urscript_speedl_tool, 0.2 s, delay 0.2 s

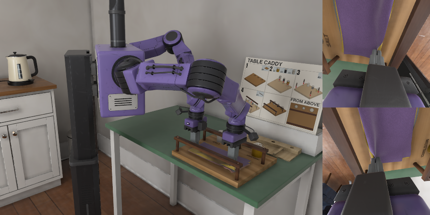R 282 505 959, 0 100 0, 75 0 66, 2. L 153 505 1105, 0 100 0, -75 0 -66, 2. Base. Camera 567, 0 29 96, 100 -1 0

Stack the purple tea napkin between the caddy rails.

speedl(in_tool([0.000, -0.014, -0.004, 0.00, 0.00, 0.00]), a=5) # right
rq_move(209) # right
speedl(in_tool([0.001, 0.016, 0.000, 0.00, 0.00, 0.00]), a=5) # left
rq_move(209) # left
set_base([0.000, 0.000, 0.00])
